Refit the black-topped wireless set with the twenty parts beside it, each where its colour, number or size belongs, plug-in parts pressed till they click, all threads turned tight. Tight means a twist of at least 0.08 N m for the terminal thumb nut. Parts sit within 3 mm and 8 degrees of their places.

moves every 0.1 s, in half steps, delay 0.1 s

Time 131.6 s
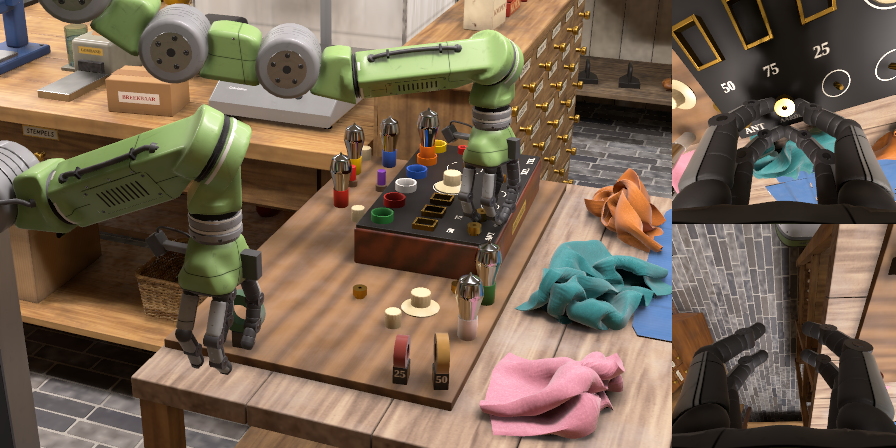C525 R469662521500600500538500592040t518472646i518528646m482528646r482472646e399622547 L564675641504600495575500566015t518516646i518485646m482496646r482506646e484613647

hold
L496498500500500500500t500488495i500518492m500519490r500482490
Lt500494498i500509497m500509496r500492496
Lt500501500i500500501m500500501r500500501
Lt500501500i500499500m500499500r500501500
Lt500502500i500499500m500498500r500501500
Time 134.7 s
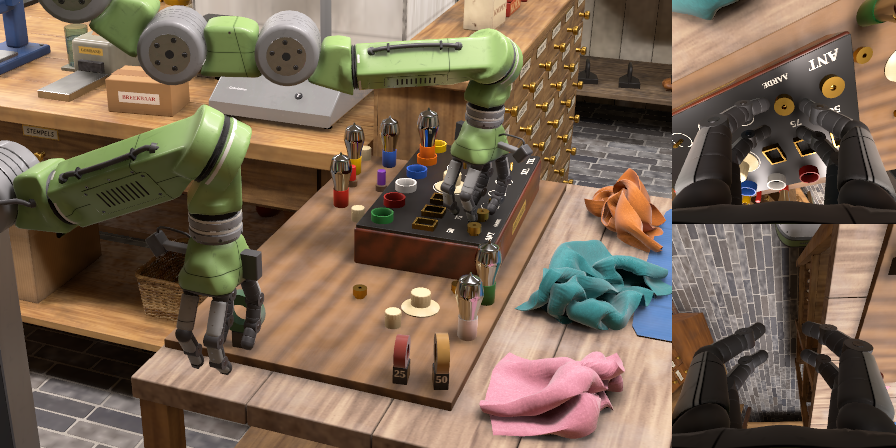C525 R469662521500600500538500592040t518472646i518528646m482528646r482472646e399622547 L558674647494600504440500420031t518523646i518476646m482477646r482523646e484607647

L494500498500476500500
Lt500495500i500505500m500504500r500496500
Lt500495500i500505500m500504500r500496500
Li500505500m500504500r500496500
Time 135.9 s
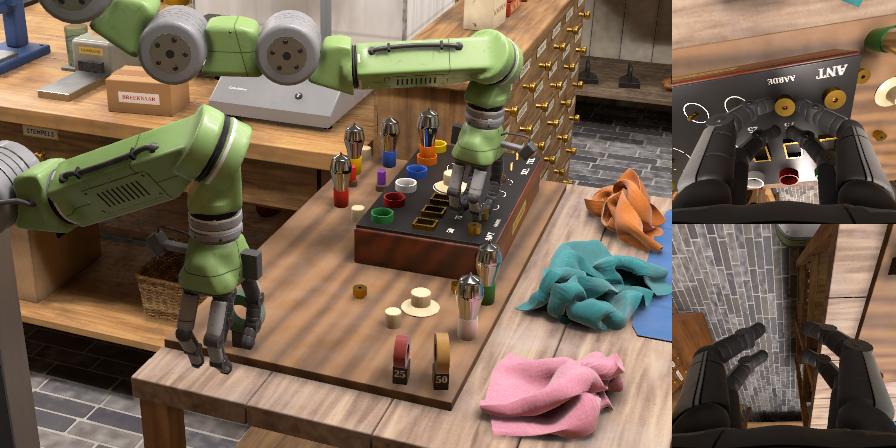C525 R469662521500600500538500592040t518472646i518528646m482528646r482472646e399622547 L558675647494600504449500414021t518519647i518482646m482490646r482509647e484607647

Lm500505500r500495500
Lt500498499i500502499m500501499r500498499
Lt500492497i500510496m500509495r500491495
Lt500487495i500518493m500517491r500483491
Lt500485494i500521491m500521489r500480489
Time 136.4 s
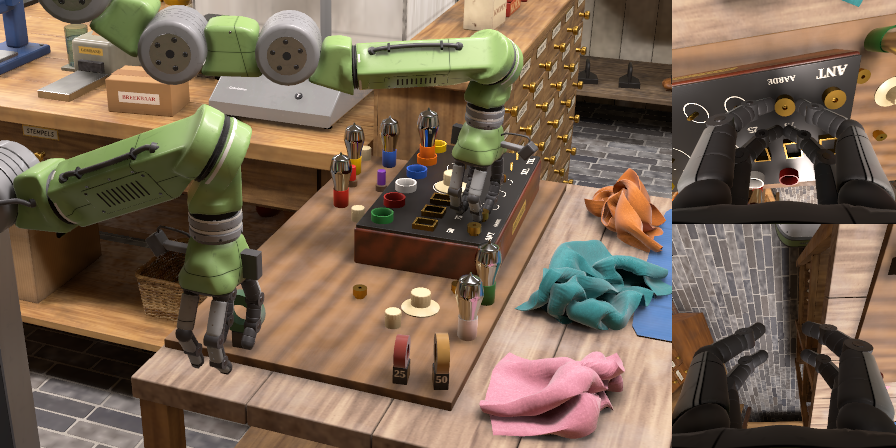C525 R469662522500600500538500592040t518472646i518528646m482528646r482472646e399622547 L558675647494600504449500414018t518518646i518483646m482493646r482506646e484607647

L498496502500520498500m500520490
L500496504500548498500i500520492
L504498506500580500500m500519490
L508498508500604500500
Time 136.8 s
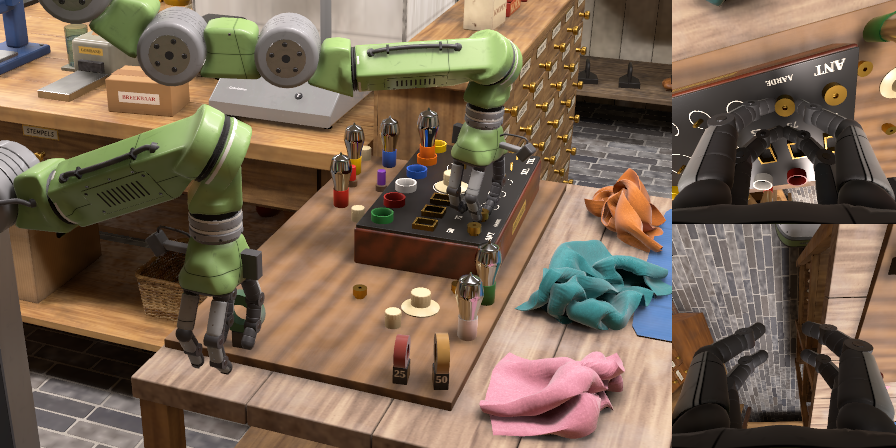C525 R469662522500600500538500592040t518472646i518528646m482528646r482472646e399622547 L558675647495600505431500428015t518516646i518485646m482494645r482505646e484609647

L510496507500616500500
L512498503500618500500
L512498499502620500500
L512496497500620500500
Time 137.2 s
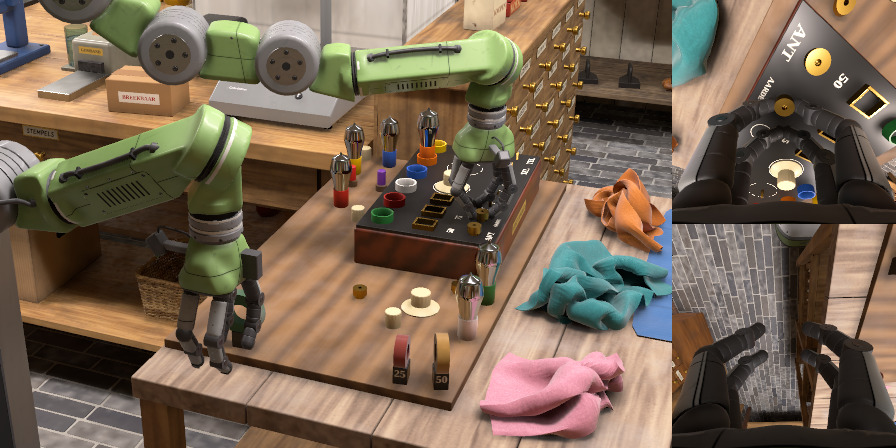C525 R469662522500600500538500592040t518472646i518528646m482528646r482472646e399622547 L561675649500600507400500501015t518516646i518485646m482494645r482505646e484612647

L510498493500620500500
L509498490500620500500
L507496486500620500500
L503496484500620500500
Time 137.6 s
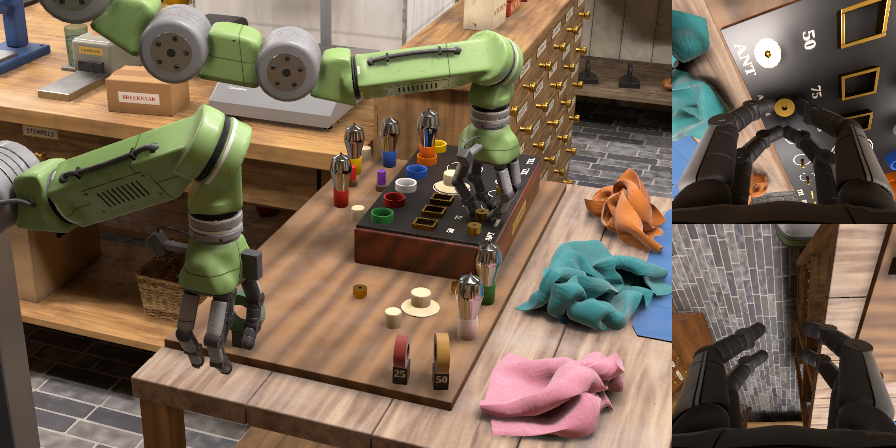C525 R469662521500600500538500592040t518472646i518528646m482528646r482472646e399622547 L565675647505600505435500576015t518516646i518485646m482494645r482505646e484614647

L501496484500620500500
L497498484500620500500
L493496484500620500500
L489496483500620500500
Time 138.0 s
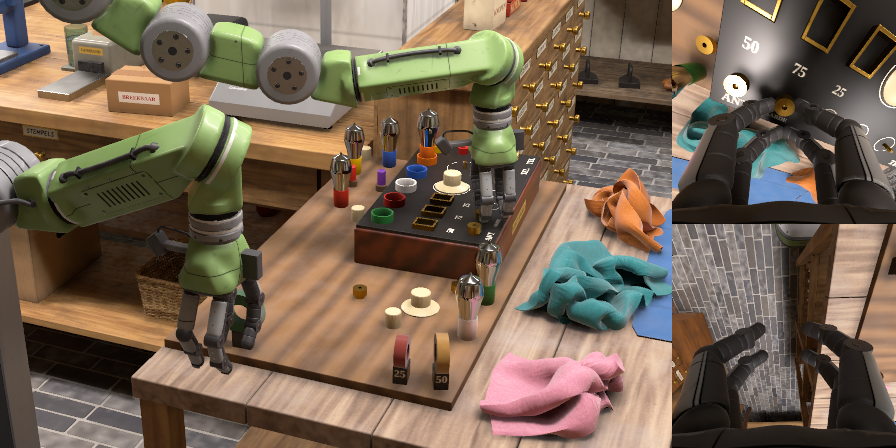C525 R469662521500600500538500592040t518472646i518528646m482528646r482472646e399622547 L566675644507600499515500599015t518516646i518485646m482494645r482505646e484615647

L489498487500608500500
L488498491500588500500
L490496495500556500500
hold
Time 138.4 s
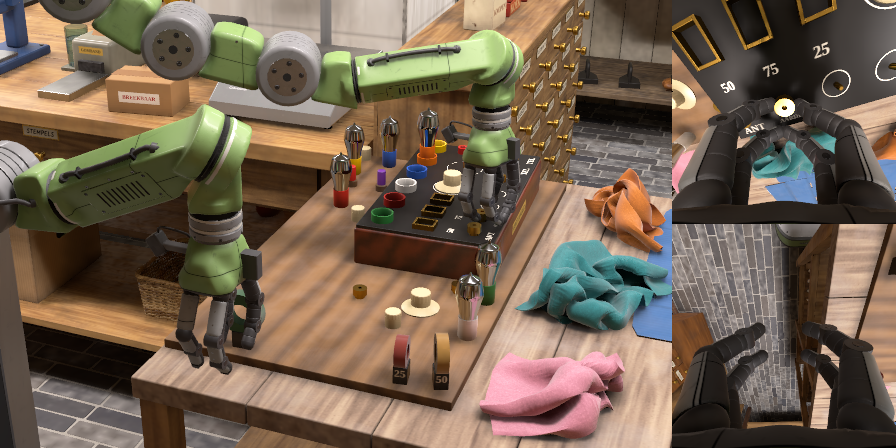C525 R469662521500600500538500592040t518472646i518528646m482528646r482472646e399622547 L564675641504600495575500566015t518516646i518485646m482494645r482505646e484615647

hold
Lt500488495i500519492m500517491r500483491
Lt500495498i500509497m500508496r500492496
Lt500501500i500500501m500500501r500501500
Lt500501500i500499500m500499500
L496498500t500502500i500499500m500498500r500501500
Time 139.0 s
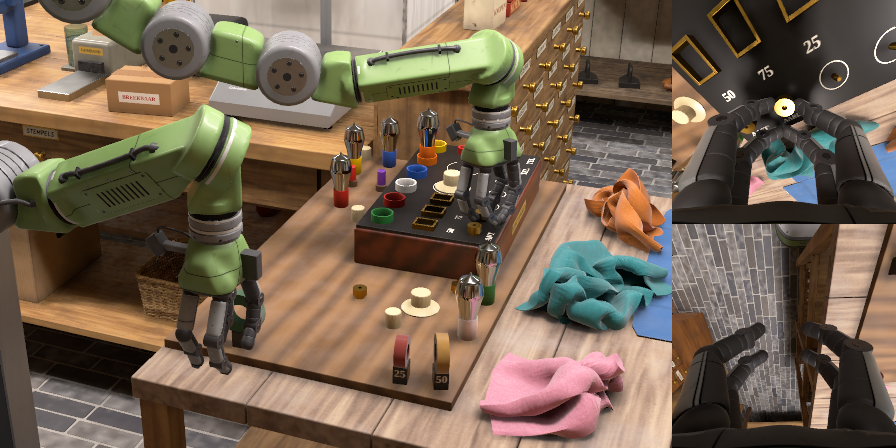C525 R469662521500600500538500592040t518472646i518528646m482528646r482472646e399622547 L564675641504600495578500562018t518517646i518483647m482493646r482507646e484615647

Lt500502500i500498499m500498499r500501500
Lt500504500i500497500m500497500r500503500
Lt500507500i500492499m500487500r500513500
Lt500505500i500493500m500486501r500515500
Lt500502500i500497500
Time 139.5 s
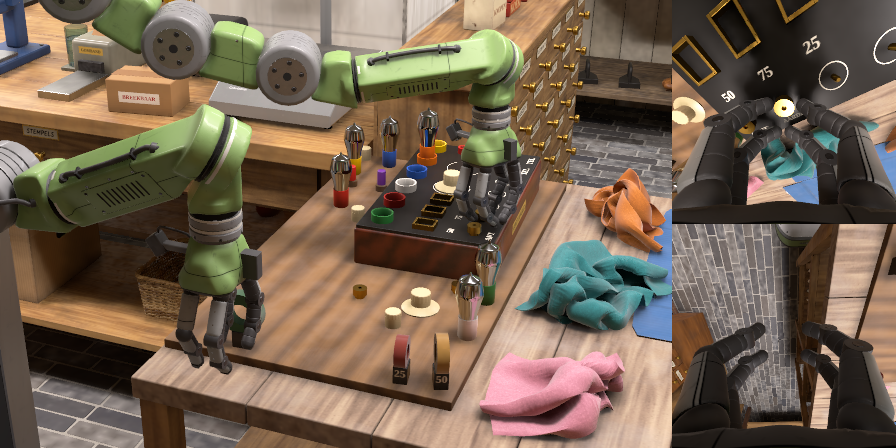C525 R469662522500600500538500592040t518472646i518528646m482528646r482472646e399622547 L564675641504600495578500562029t518523646i518478646m482486646r482514646e484615647

hold
L498494502500480498500m500497500
L500490504500452498500
L502492508500420500500
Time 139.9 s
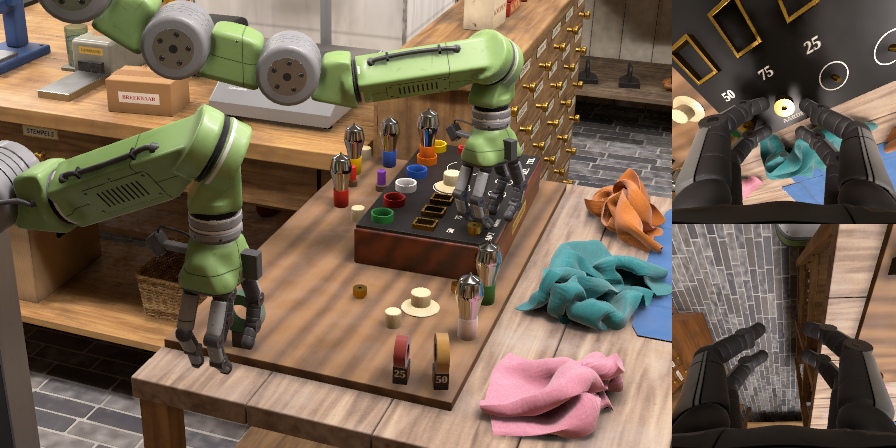C525 R469662521500600500538500592040t518472646i518528646m482528646r482472646e399622547 L564674641505600495572500569032t518524646i518476646m482477647r482523646e483616647

L503496512500398500500
L501498516500384500500
L499496516500380500500r500501500
L495496516500380500500
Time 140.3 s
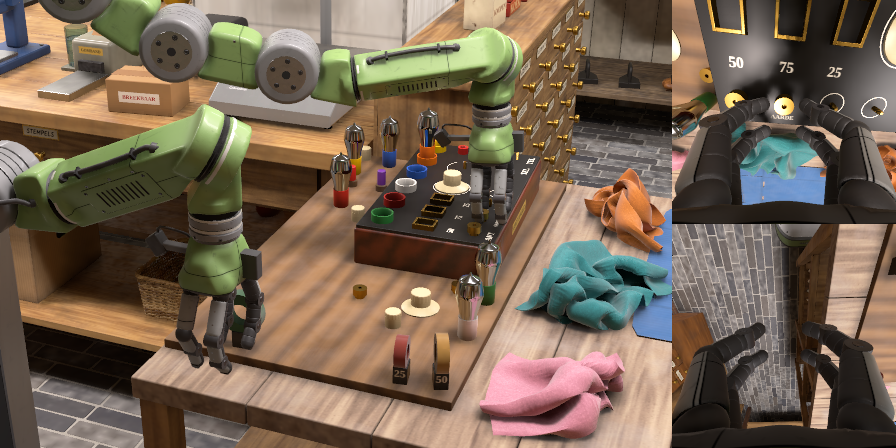C525 R469662521500600500538500592040t518472646i518528646m482528646r482472646e399622547 L565674644507600500507500600032t518524646i518476646m482476646r482523646e484614647

L491496516500380500500
L487498513500380500500
L485498513500380498500
L481498509500380498500
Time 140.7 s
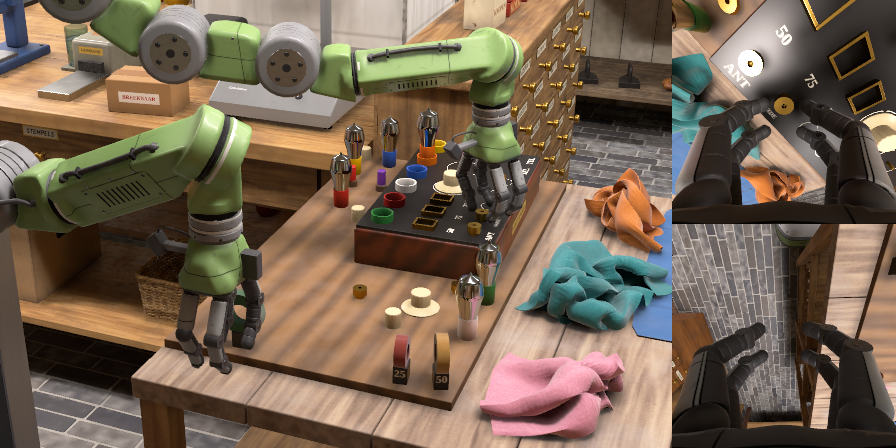C525 R469662521500600500538500592040t518472646i518528646m482528646r482472646e399622547 L564674647505600505429500571032t518524646i518476646m482476646r482524646e484611647

L480498507500380500500
L480496503500380500500
L480498499500380500500
L480498495500380500500
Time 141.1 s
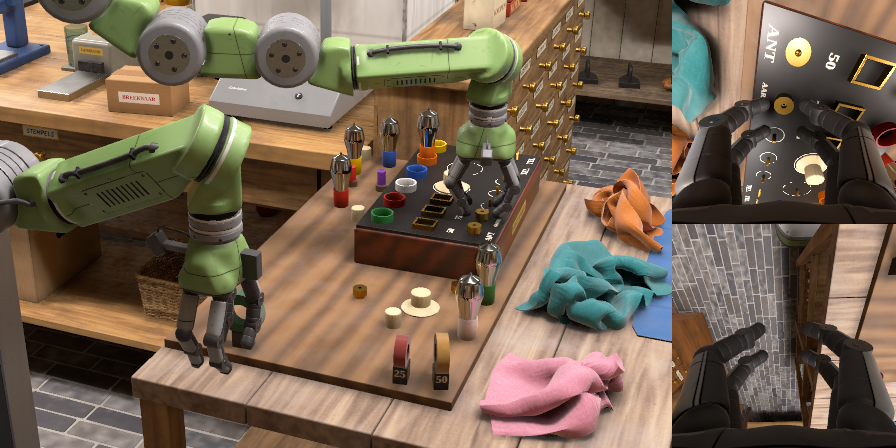C525 R469662522500600500538500592040t518472646i518528646m482528646r482472646e399622547 L561674649500600507400500493032t518524646i518476646m482476646r482524646e484606647

L481500491500382500500
L482502491500394500500
L486502491500414498500m500501500
L490498495500444498500t500496500i500504500m500505500r500496500
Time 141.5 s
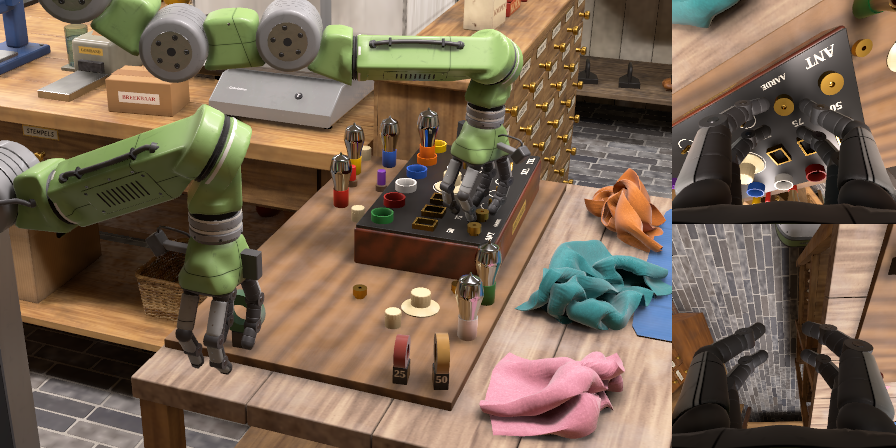C525 R469662521500600500538500592040t518472646i518528646m482528646r482472646e399622547 L558675647494600505435500424032t518524646i518476646m482476646r482524646e484600647

L492500498500476500500
Li500504500m500505500
Lt500496500i500504500m500505500r500496500
Li500504500m500505500r500496500
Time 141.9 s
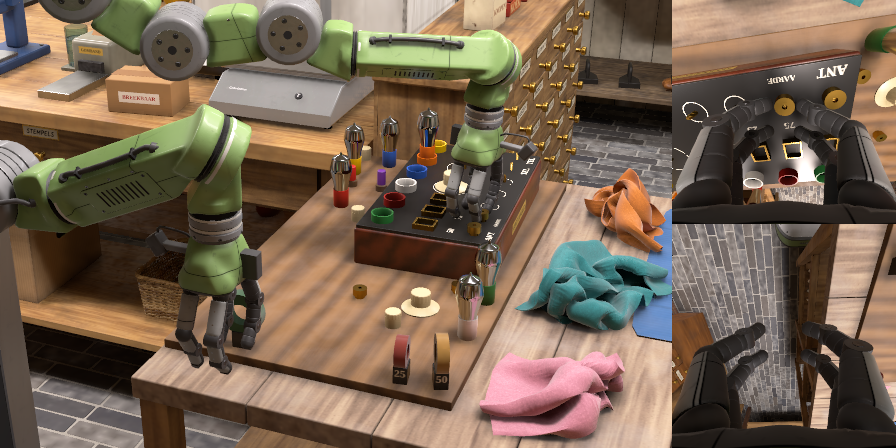C525 R469662522500600500538500592040t518472646i518528646m482528646r482472646e399622547 L557675647494600504449500414024t518520646i518480646m482482646r482520646e485599647

Lt500496500i500504500m500505500r500496500
Lt500499500i500504500m500505500r500496500
Lt500501500i500499500m500505500r500496500
Li500499500m500505500r500496500
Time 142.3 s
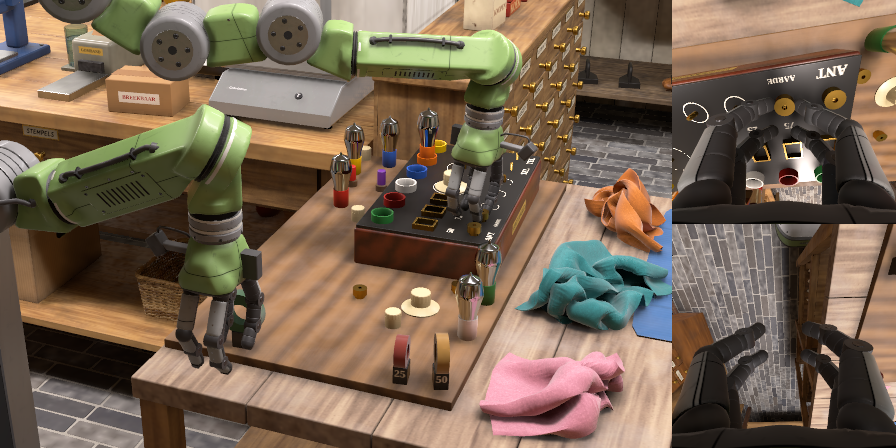C525 R469662521500600500538500592040t518472646i518528646m482528646r482472646e399622547 L557675647494600504449500414019t518518646i518483647m482487647r482515646e485599647

Lm500505500r500496500
Lm500505500r500496500
Lm500505500r500496500
Lr500496500
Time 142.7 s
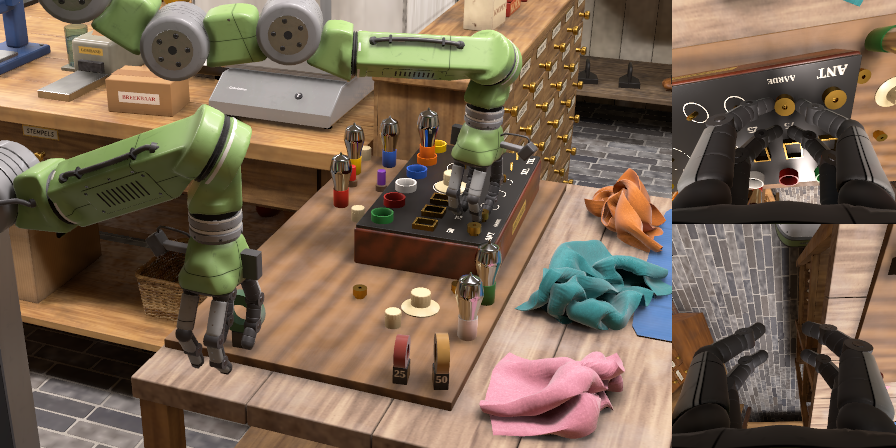C525 R469662522500600500538500592040t518472646i518528646m482528646r482472646e399622547 L557675647494600504449500414021t518519646i518482647m482493647r482511646e485599647

Lr500496500
Lr500496500
Li500501500
Lt500494498i500509497m500510495r500491496
Lt500497500i500503500m500502499r500496499
Lt500501500i500501500r500498499
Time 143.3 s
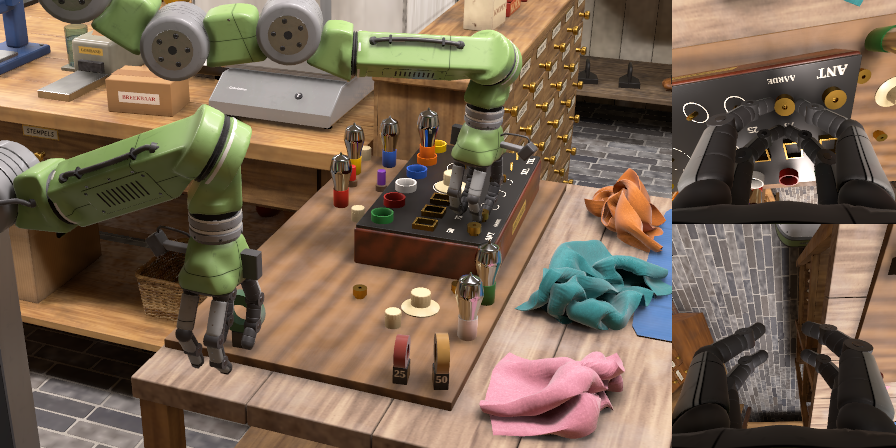C525 R469662522500600500538500592040t518472646i518528646m482528646r482472646e399622547 L557675647494600504449500414019t518518646i518483647m482494647r482507647e485599647

Lt500496499i500508497m500510496r500491496
Lt500490496i500517493m500518491r500483491
Lt500486494i500521490m500523487r500478488
L498496500500520500500i500520491
L500496504500548500500t500487495
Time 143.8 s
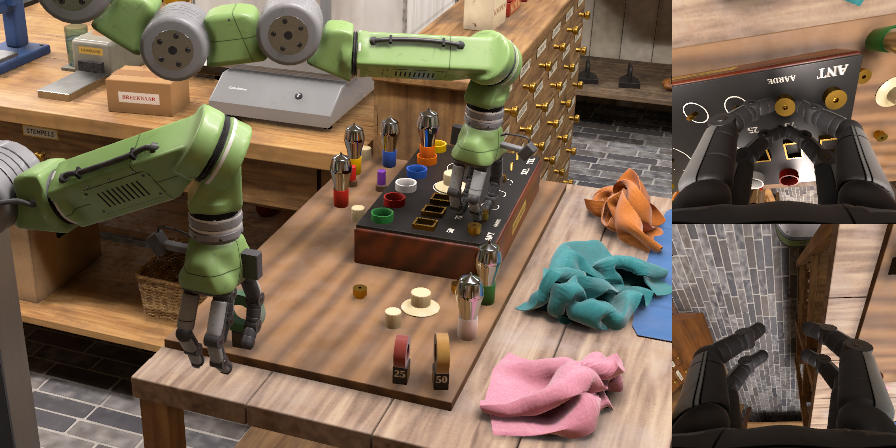C525 R469662522500600500538500592040t518472646i518528646m482528646r482472646e399622547 L557675647494600504448500415015t518516646i518485646m482496646r482506646e485599647

L504496506500580500500
L508496506500604500500
L510496505500616500500
L512496503500620500500
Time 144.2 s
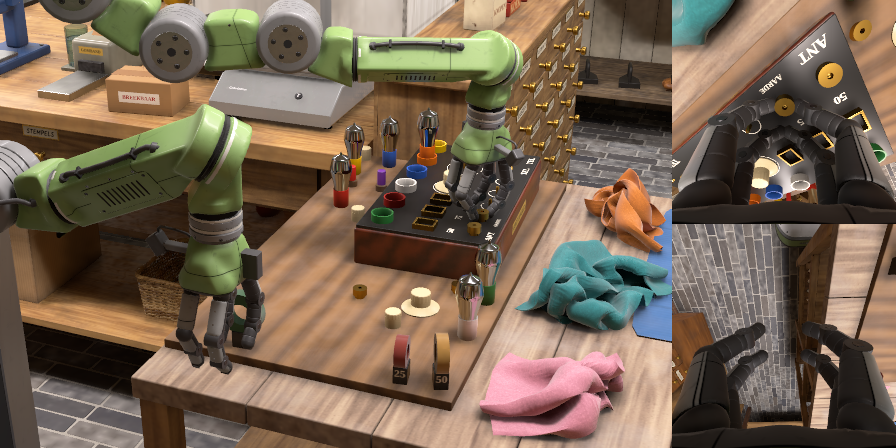C525 R469662522500600500538500592040t518472646i518528646m482528646r482472646e399622547 L560675649497600507405500469015t518516646i518485646m482496646r482506646e484604647

L512496499500620500500
L512498495500620500500
L510496493500620500500
L509496488500620500500
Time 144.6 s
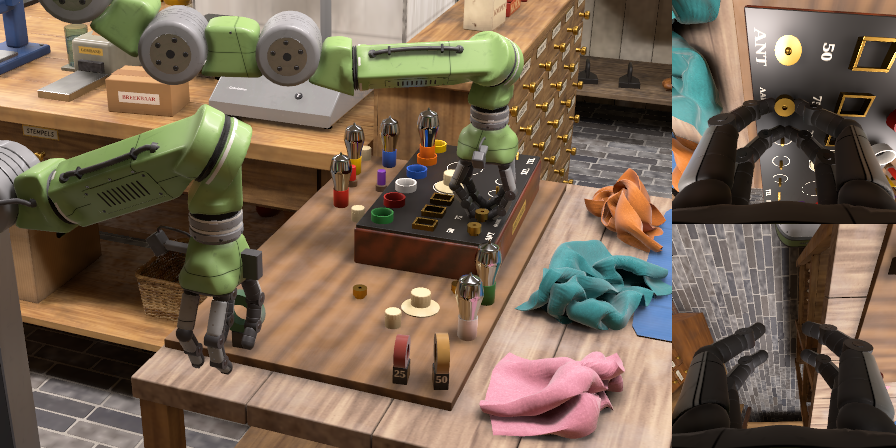C525 R469662522500600500538500592040t518472646i518528646m482528646r482472646e399622547 L563675648503600507409499542015t518516646i518485646m482496646r482506646e484607646

L505498486500620500500
L503496484500620500500
L499496484500620500500
L497496484500620500500
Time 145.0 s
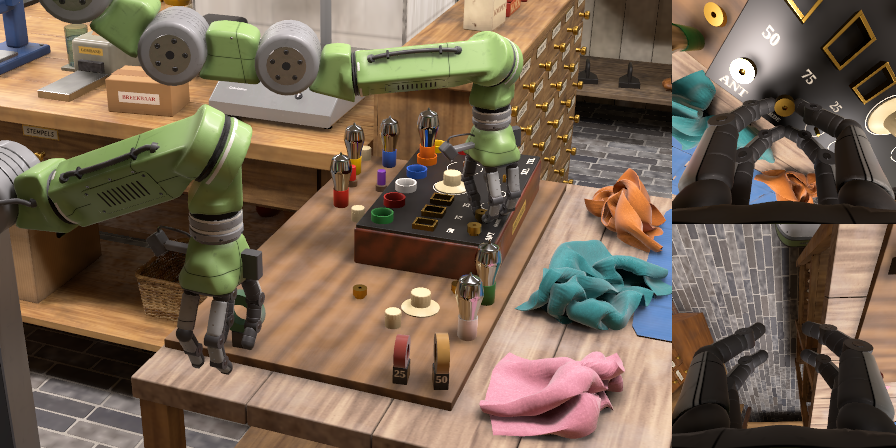C525 R469662522500600500538500592040t518472646i518528646m482528646r482472646e399622547 L566675645507600502483500599015t518516646i518485646m482496646r482506646e483611646

L493496484500620500500
L489496483500620500500
L487496487500606500500
L486496491500588500500
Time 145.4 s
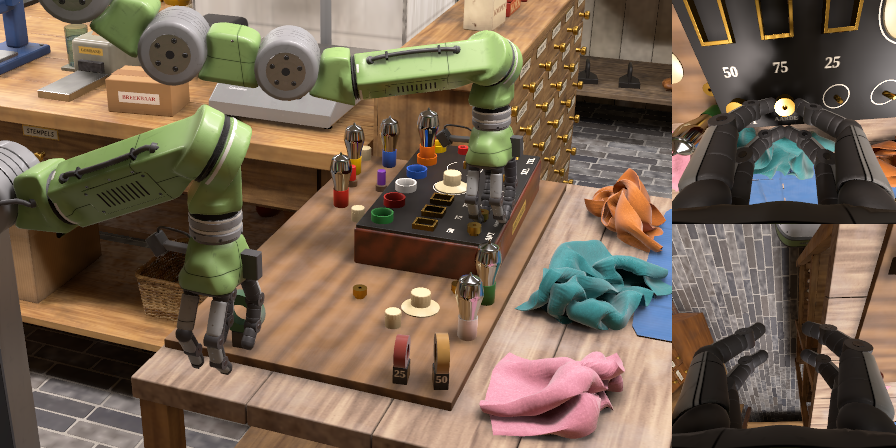C525 R469662521500600500538500592040t518472646i518528646m482528646r482472646e399622547 L565675642506600497554500584015t518516646i518485646m482496646r482506646e483613647

L490496495500556500500
hold
hold
L496496502500500500500t500488495i500518492m500520489r500480490
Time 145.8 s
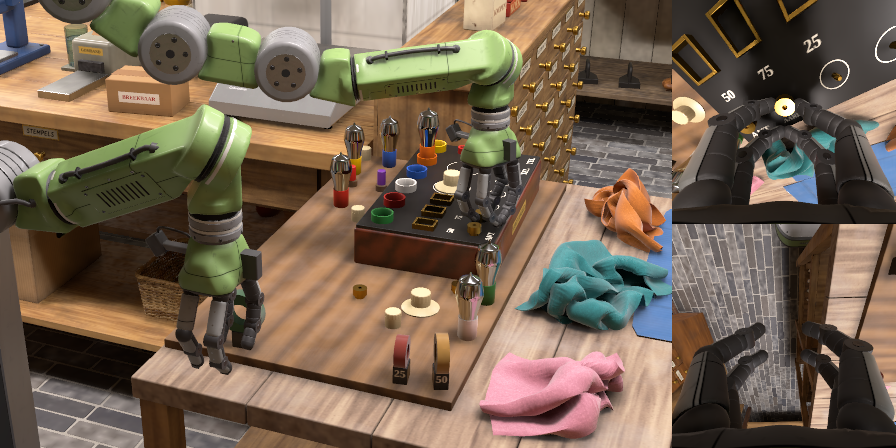C525 R469662521500600500538500592040t518472646i518528646m482528646r482472646e399622547 L564675641505600494579500562015t518516646i518485646m482496646r482506646e483614647

Lt500495498i500508497m500509496r500491496
Lt500501500i500500501m500499500r500501500
Li500499500
Lt500502500i500499500m500499500r500501500
Lt500502500i500499499m500498500r500502500
Lt500504500i500497499m500497499r500503499
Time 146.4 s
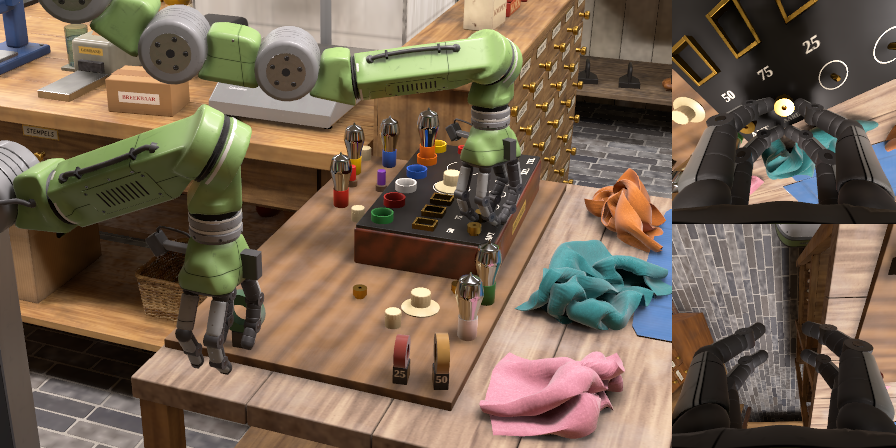C525 R469662522500600500538500592040t518472646i518528646m482528646r482472646e399622547 L564675641505600494578500562020t518518646i518482647m482494647r482509647e483613647

Lt500508501i500491500m500487500r500513500
L496498498t500506500i500492500m500484500r500514500
Lt500502500i500496500
Lt500499500i500501500
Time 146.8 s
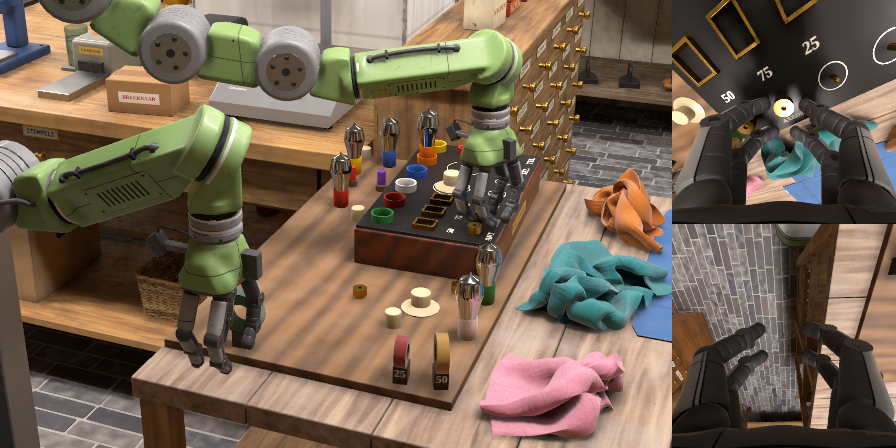C525 R469662522500600500538500592040t518472646i518528646m482528646r482472646e399622547 L564675641505600494578500562033t518525646i518476646m482484647r482518646e483613647

L498496502500480500500
L500492504500452500500
L502492508500420500500
L503494512500396500500
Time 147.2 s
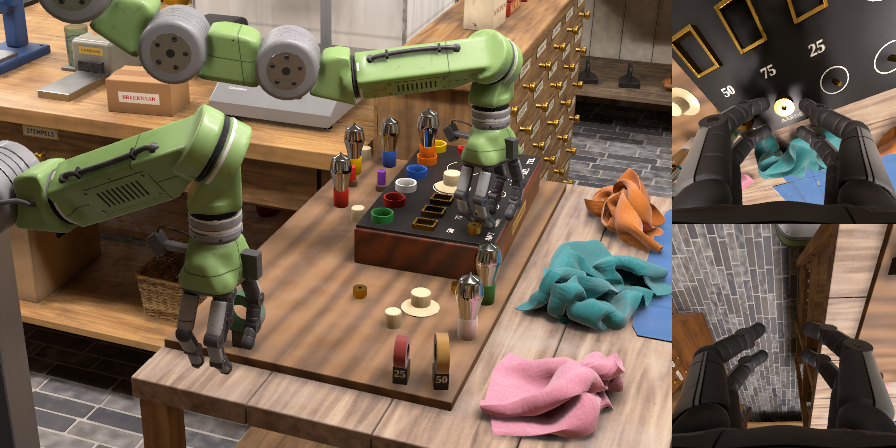C525 R469662522500600500538500592040t518472646i518528646m482528646r482472646e399622547 L564674641505600495568500573031t518524646i518476646m482477647r482523646e484613647

L501496516500384500500
L499496516500382500500
L493498516500380500500
L491496516500380498500
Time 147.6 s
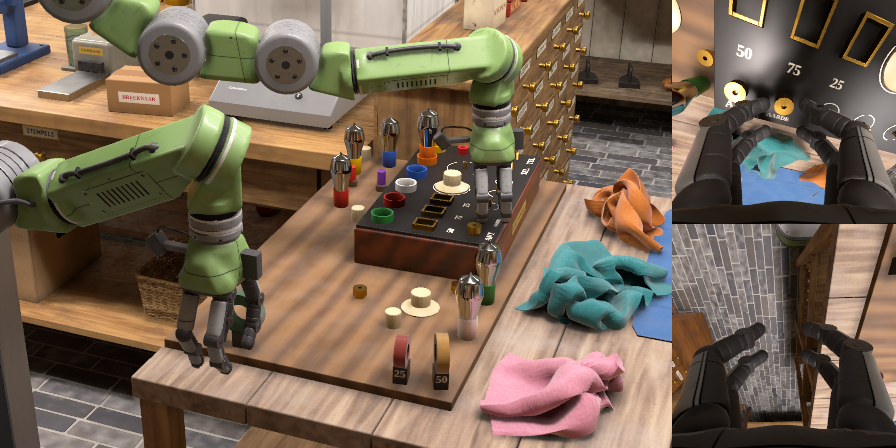C525 R469662521500600500538500592040t518472646i518528646m482528646r482472646e399622547 L565674645507600501486500599031t518524646i518477646m482477647r482523646e484609647

L487498513500380498500e502488498
L485498511500380500500e508486498
L483496509500380500500e506492498
L482498507500380500500e506494498
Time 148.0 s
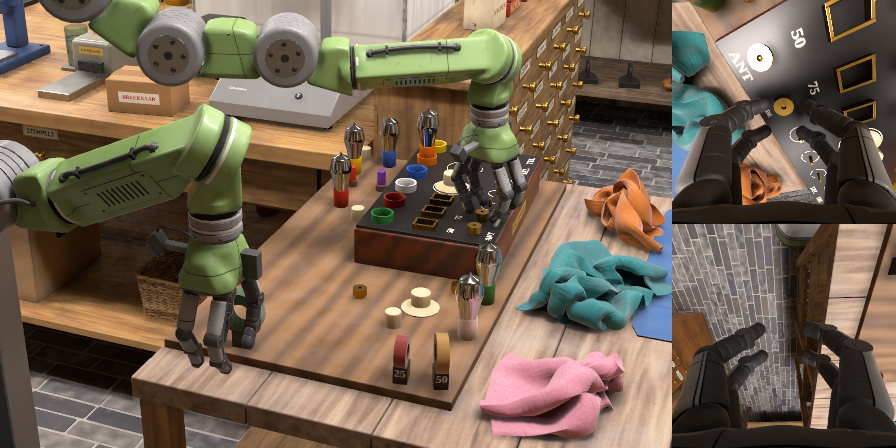C525 R469662522500600500538500592040t518472646i518528646m482528646r482472646e399622547 L564674648504600506422500563031t518524646i518477646m482477647r482523646e483608647

L480498503500380500500e504498498
L478498499500380500500e504494498
L478498495500380500500e502496498
L480500493500380500500e502498498
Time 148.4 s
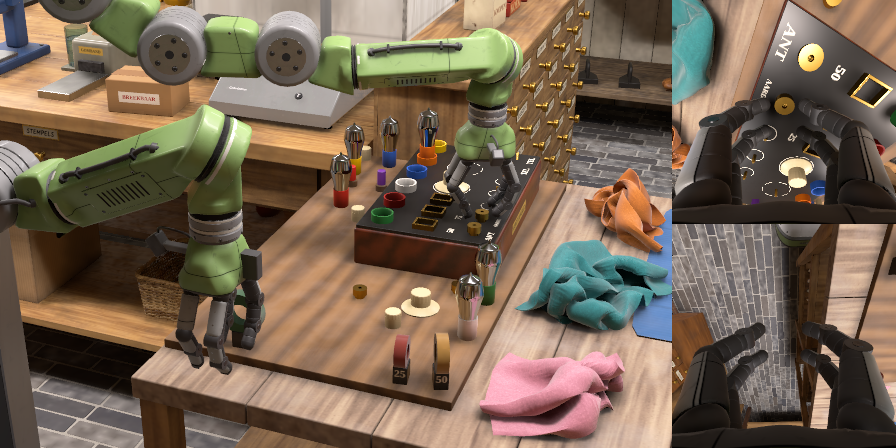C525 R469663521500600500538500592040t518472646i518528646m482528646r482472646e399622547 L561674648499600507402500482031t518524646i518477646m482477647r482523646e484607647

L484502491500394500500e502502500
L486502491500414500500t500499500m500501500r500499500
L490500493500444500500t500495500i500504500m500505500r500495500
hold
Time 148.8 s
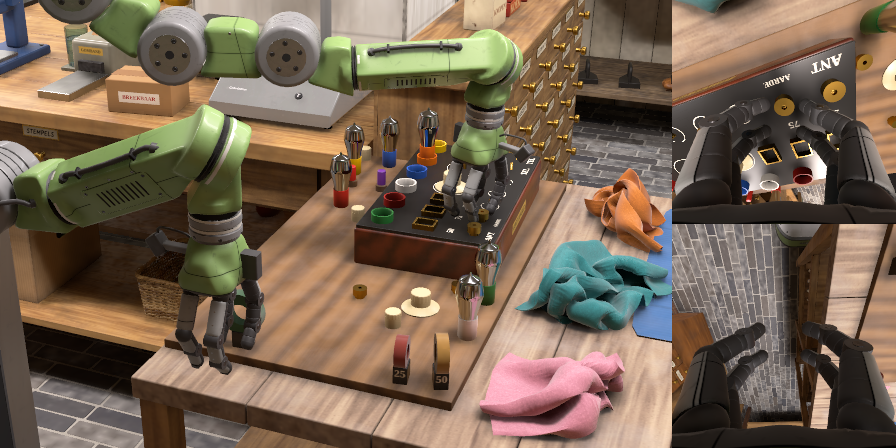C525 R469662521500600500538500592040t518472646i518528646m482528646r482472646e399622547 L558675647494600504444500417030t518523646i518477646m482477647r482523646e484607647

Lt500496500m500505500r500495500
Lt500496500i500504500m500505500r500495500
Lt500496500i500504500m500505500r500495500
Lt500495500m500505500r500495500
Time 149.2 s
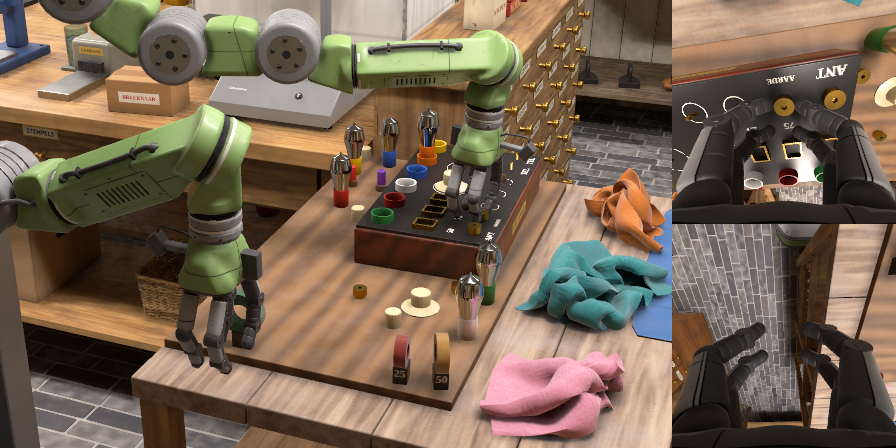C525 R469662521500600500538500592040t518472646i518528646m482528646r482472646e399622547 L557675646494600504449500414020t518518647i518481646m482483647r482517646e484607647

Lt500501500i500499500m500505500r500495500
Lm500505500r500495500
Lm500505500r500495500
Lm500505500r500495500
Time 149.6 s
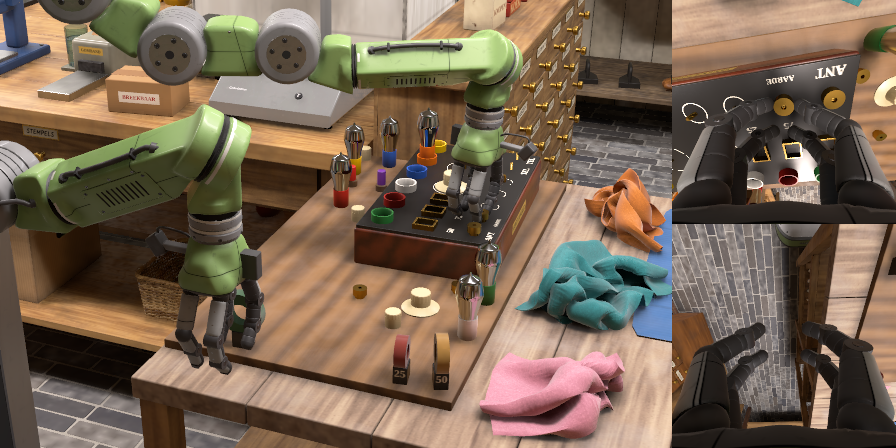C525 R469662521500600500538500592040t518472646i518528646m482528646r482472646e399622547 L557675646494600504449500414021t518518647i518481646m482488647r482512647e484607647

Lm500505500r500495500
Lm500505500r500495500
Lt500494498i500507498m500507497r500493497
Lt500486495i500518493m500517490r500483491
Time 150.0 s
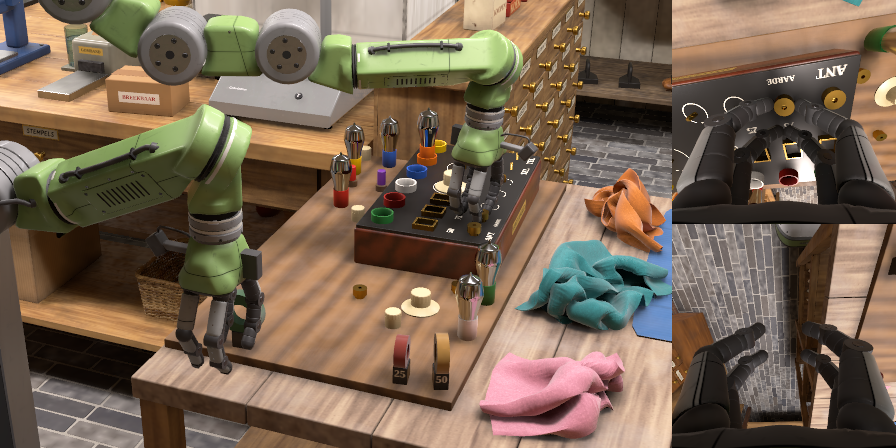C525 R469662521500600500538500592040t518472646i518528646m482528646r482472646e399622547 L557675646494600504449500414021t518518647i518481646m482493647r482507647e484607647

Lt500480491i500527488m500526483r500474484
Li500527488m500526484
L498496502500520498500t500481492
L500496506500548498500t500482492
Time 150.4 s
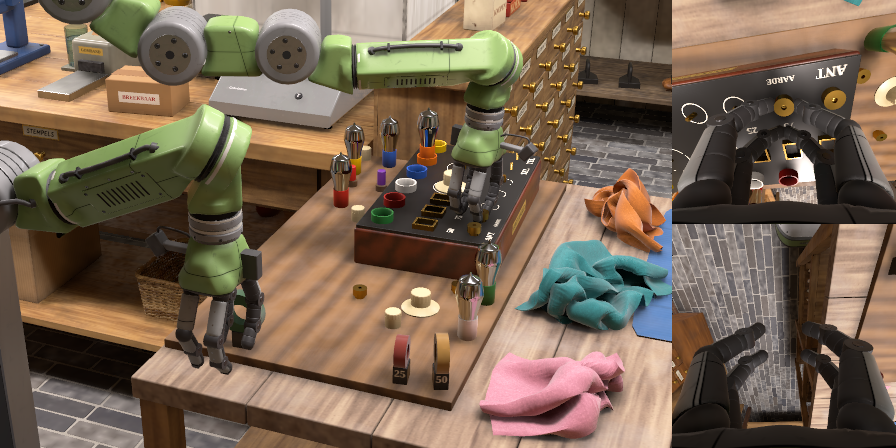C525 R469662521500600500538500592040t518472646i518528646m482528646r482472646e399622547 L557675647494600504448500415015t518515646i518484645m482495646r482505646e484607647

L504496508500580500500i500525488
L510498509500602500500
L512498507500616500500
L512496503500620500500
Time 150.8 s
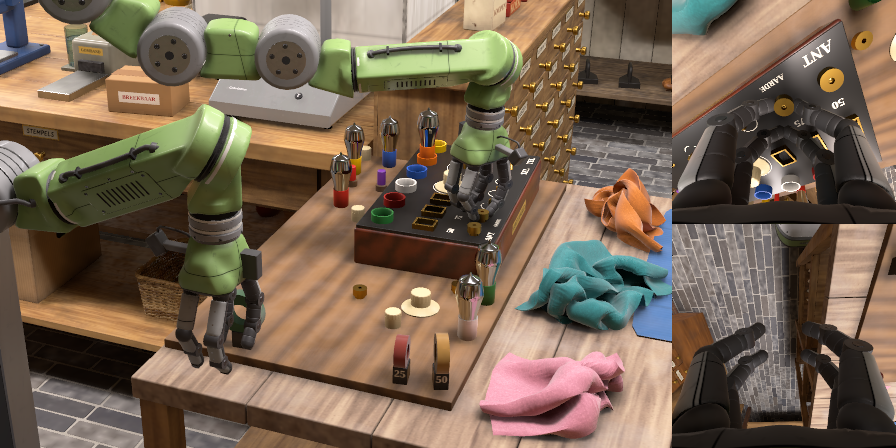C525 R469662522500600500538500592040t518472646i518528646m482528646r482472646e399622547 L559675648497600506409500459015t518515646i518484646m482495646r482505646e484610647

L514496499500620500500
L512496495500620500500
L510496493500620498500
L509498488500620498500
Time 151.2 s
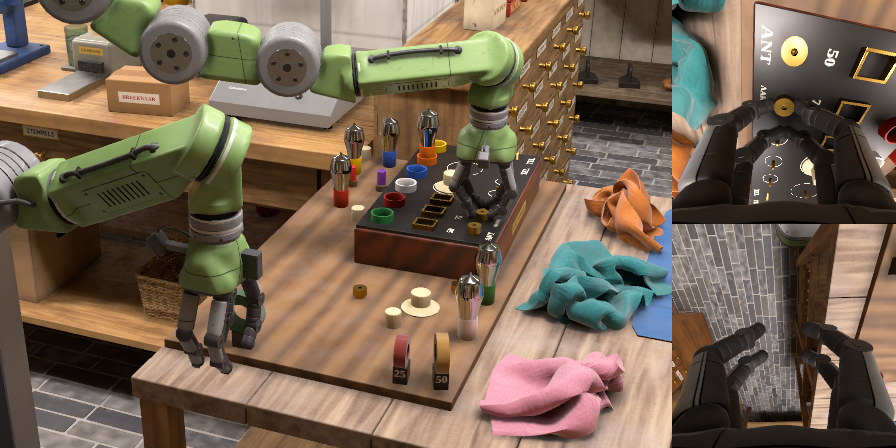C525 R469662522500600500538500592040t518472646i518528646m482528646r482472646e399622547 L563675648502600507405500532015t518515646i518484646m482495646r482505646e484612647

L507496486500620500500
L505496484500620500500
L501496482500622500500
L497496482500620500500
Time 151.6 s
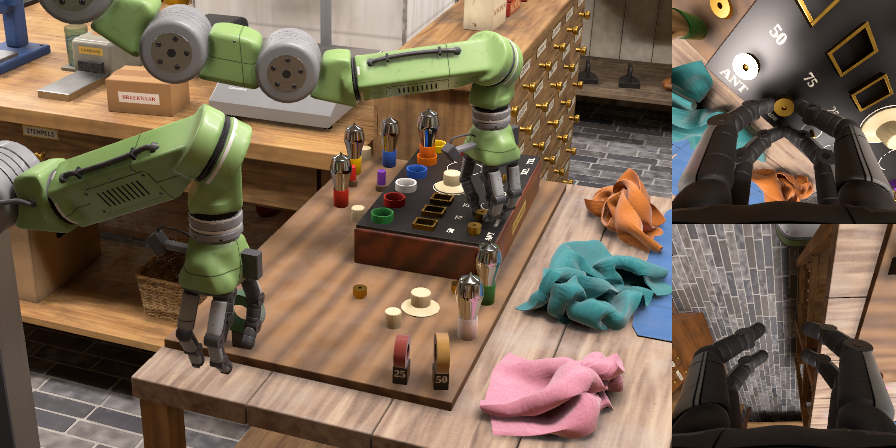C525 R469662522500600500538500592040t518472646i518528646m482528646r482472646e399622547 L566675646507600502472500596015t518515646i518484646m482495646r482505646e484615647

L493496482502620500500
L489496483500620500500
L489498485500608500500
L489498489500588500500
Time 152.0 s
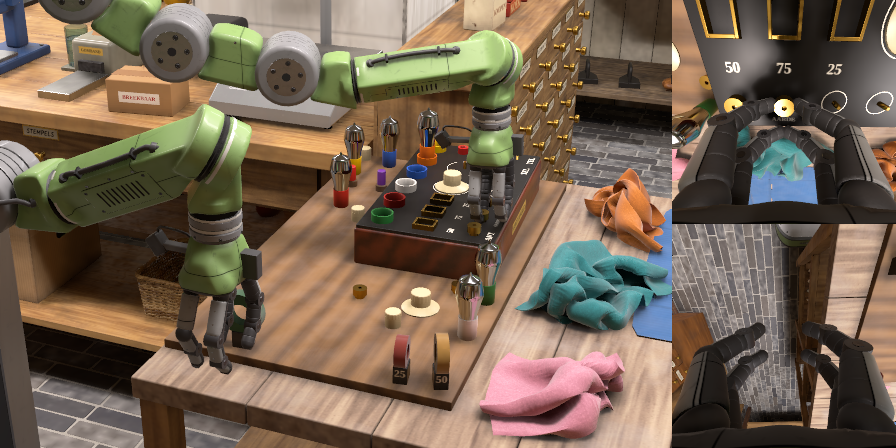C525 R469662522500600500538500592040t518472646i518528646m482528646r482472646e399622547 L565675642506600496554500584014t519515646i518485645m482495646r482505646e484615647

L490498493500556500500
L492498498500524500500
hold
hold
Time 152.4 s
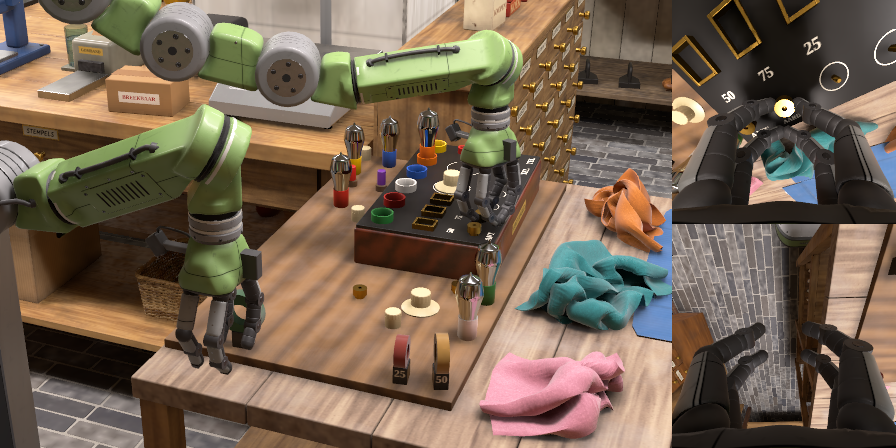C525 R469662522500600500538500592040t518472646i518528646m482528646r482472646e399622547 L564675641504600495578500562014t519515646i518485645m482495646r482505646e484616647

Lt499484493i500522490m500523487r500477487
Lt500493497i500510496m500511495r500489495
Lt500501500i500500501m500500501r500500501
L498496496t500501500i500499500m500499500r500501500
Lt500502500i500499500m500499499r500501499
